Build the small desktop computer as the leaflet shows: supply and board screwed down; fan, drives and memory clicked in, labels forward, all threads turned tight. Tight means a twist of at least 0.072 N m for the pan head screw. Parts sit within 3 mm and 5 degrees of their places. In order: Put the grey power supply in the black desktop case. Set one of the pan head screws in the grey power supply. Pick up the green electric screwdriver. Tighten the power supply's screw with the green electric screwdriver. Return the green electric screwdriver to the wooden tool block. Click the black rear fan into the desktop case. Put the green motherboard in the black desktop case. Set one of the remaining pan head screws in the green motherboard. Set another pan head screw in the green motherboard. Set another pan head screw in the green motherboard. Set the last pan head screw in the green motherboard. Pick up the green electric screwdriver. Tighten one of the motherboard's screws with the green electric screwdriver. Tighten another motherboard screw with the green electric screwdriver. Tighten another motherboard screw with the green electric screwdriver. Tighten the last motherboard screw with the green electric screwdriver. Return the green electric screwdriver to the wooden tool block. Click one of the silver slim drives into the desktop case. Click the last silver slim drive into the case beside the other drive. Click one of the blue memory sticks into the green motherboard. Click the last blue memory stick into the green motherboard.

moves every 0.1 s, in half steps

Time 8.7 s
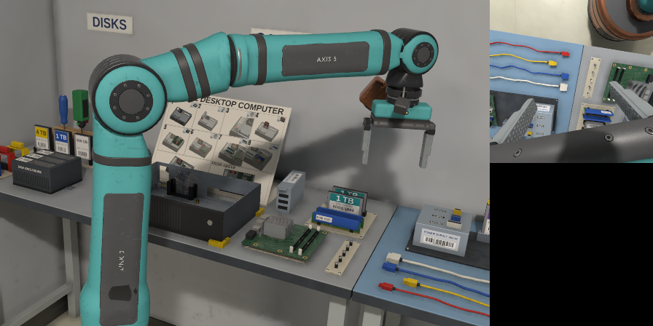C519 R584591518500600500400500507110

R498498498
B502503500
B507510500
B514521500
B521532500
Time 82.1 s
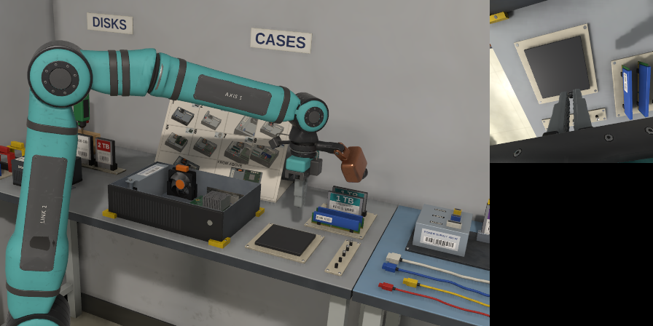C519 R541634563501600499544500590008

R381462631
R381462631
R383464629
R392478618
R408494599
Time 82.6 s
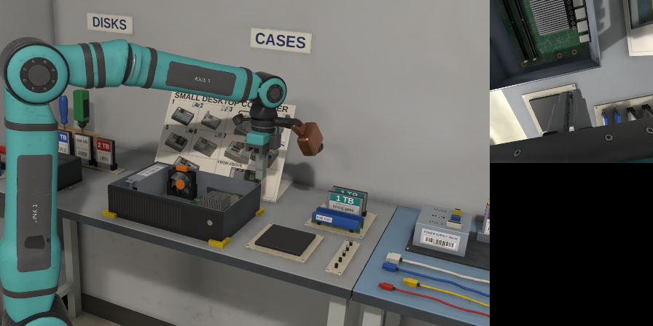C519 R517628588501600499544500590008

R436524569
R463550541
R483580517
R494594505
R496590500
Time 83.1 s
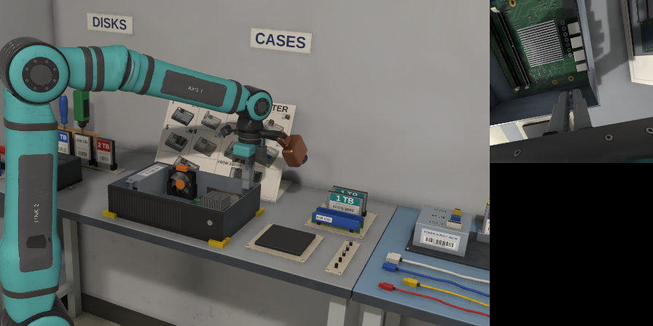C519 R511640596500600500544500590007

R498574500
R498546498
R498522498
hold
hold
hold
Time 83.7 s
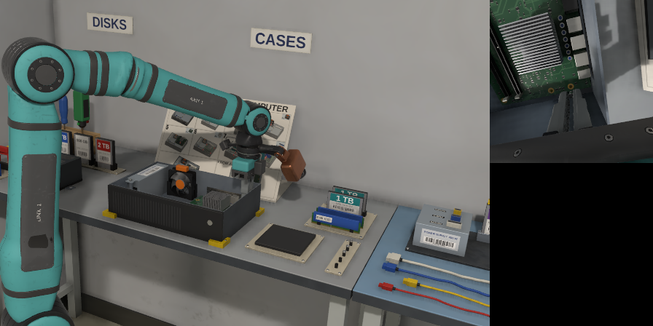C519 R511649595500600500544500590007

R498510498
R498520498
R498528498
R498528500
R496524500
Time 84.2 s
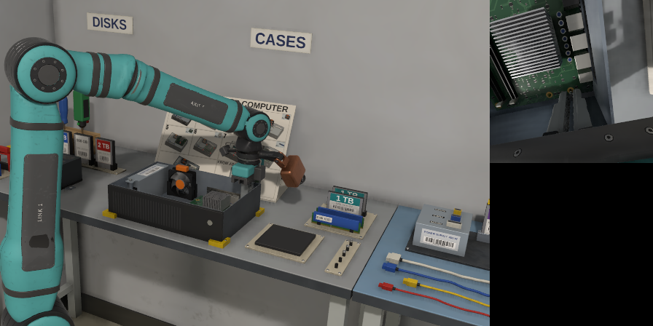C519 R511653595500600500544500590007

R498518500
R498510498
R498504498
hold
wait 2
R498500498500500500510
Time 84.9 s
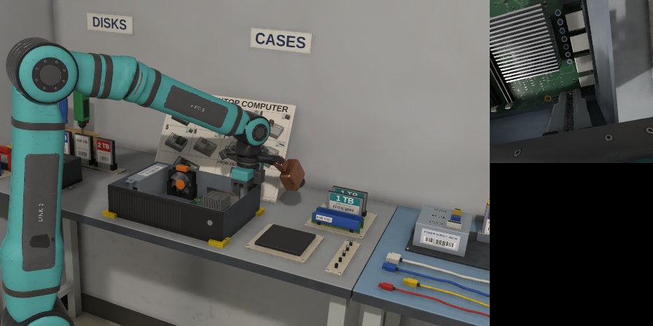C519 R511655596500600500544500590008

R498500498500500500505
R498500498
hold
hold
hold
R498476498
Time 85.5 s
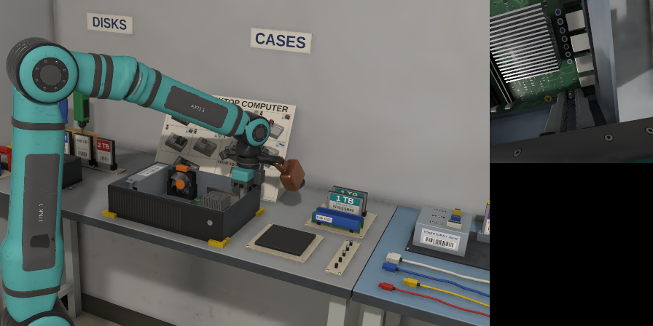C519 R511656595500600500544500590013

R498450498
R498410498
R500382500
R500378498
R507392493
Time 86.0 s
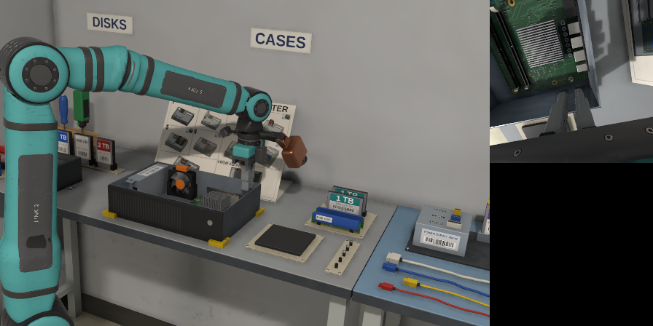C519 R511637595500600500544500590013

R526426472500498500500
R550456448500496498506
R583488421500492498500
R605510398498488498500
R620524385498484496500
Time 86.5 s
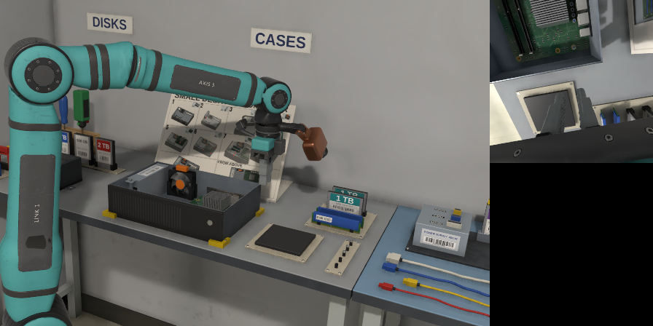C519 R525631583500600500539500592019

R626532378498482496500
R629534376498482494500
R629536376498482496500
R631536376497482494500
R626538378496482496500
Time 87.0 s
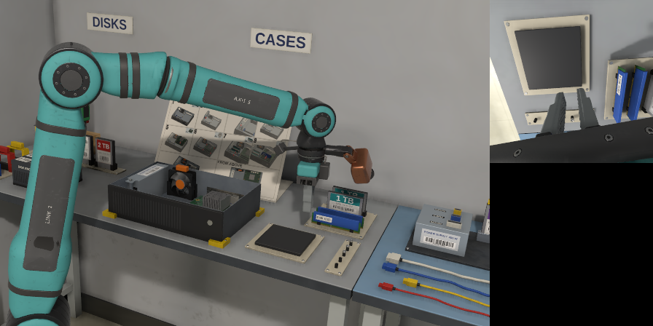C519 R551638558503600499527500596019

R620542383498484496500
R607546394498488496500
R581548420
R552546448
R526532474
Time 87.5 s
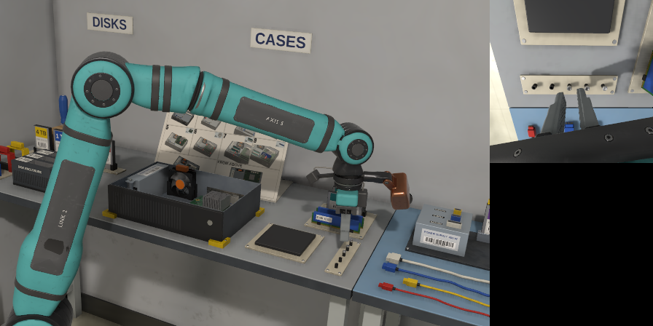C519 R570648541505600499521500598019

hold
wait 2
R498498498
hold
R498506498
R496518498500498500500
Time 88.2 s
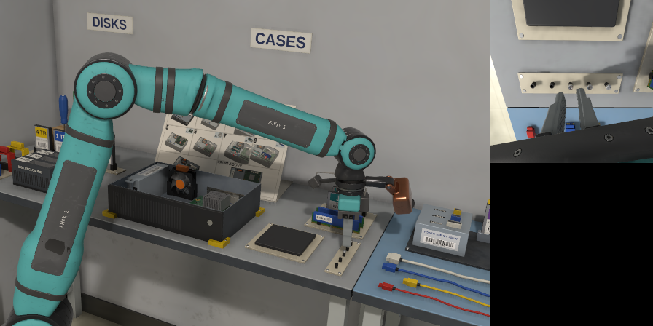C519 R571650541505600499521500598019

R496528498
R496532500
R496526500
R496516500
hold
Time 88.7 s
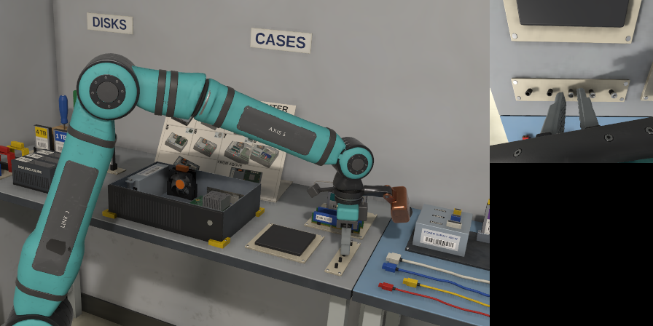C519 R570656541505600499520500598019

hold
R498498498500500500481
hold
hold
hold
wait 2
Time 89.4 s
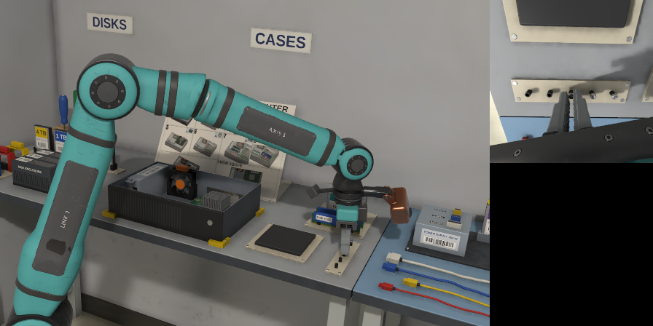C519 R570656541505600499520500598008

R500474498
R498452500
R489430507
R472424518
R442430541
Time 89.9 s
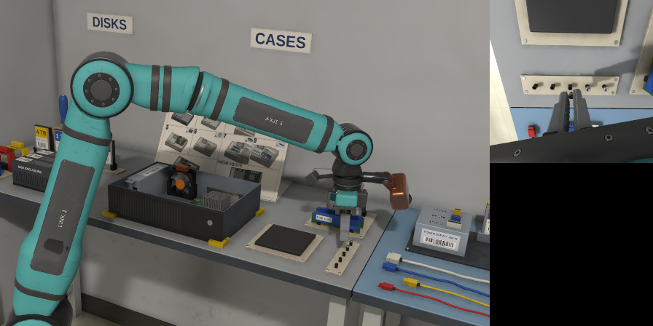C519 R568646542505600499520500598008

R410440567
R380454588
R365464603
R357470607502500500500
R355472608
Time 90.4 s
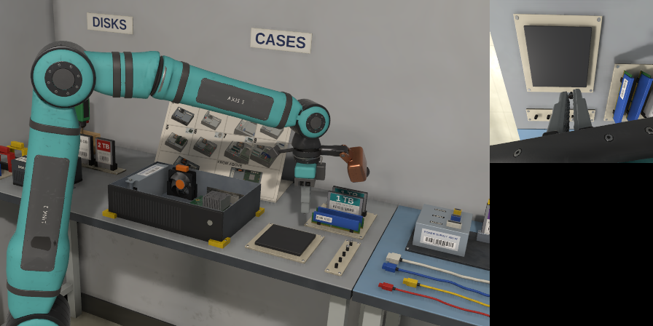C519 R544637561506600498520501598008

R354472610
R354472610
R354472610
R352472610
R352472610
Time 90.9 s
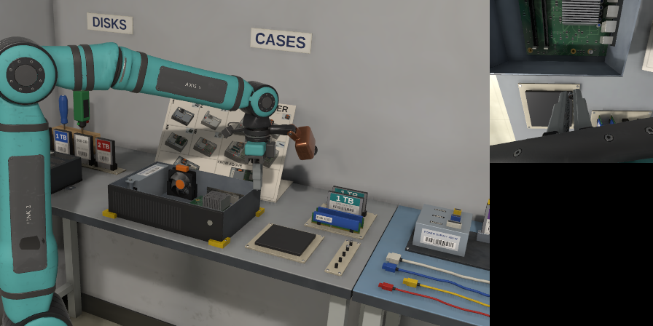C519 R515632583506600498520500598008

R354472610
R354472610
R357474609
R365484601
R378498590
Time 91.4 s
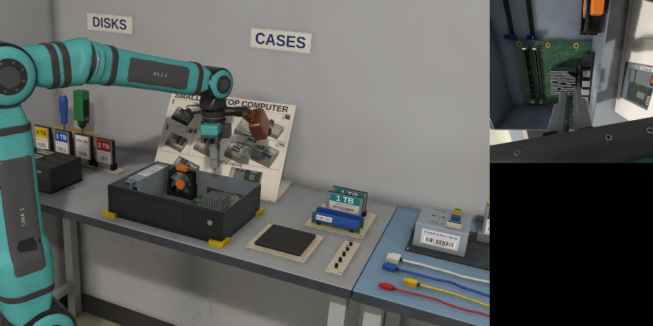C519 R486628605506600498520500598008

R410522565
R444548542
R474576520
R489594507
R496592502
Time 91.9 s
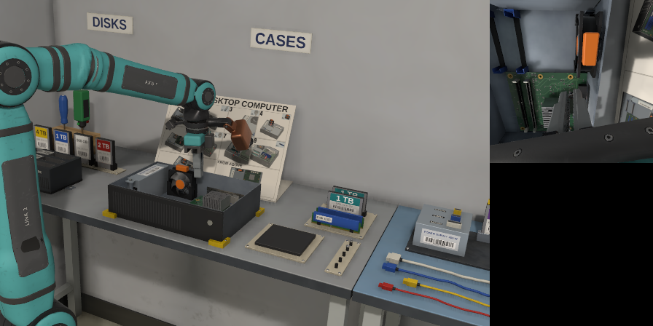C519 R477640612505600499520500598008

R498578498
R498548498
hold
hold
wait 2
R498510498
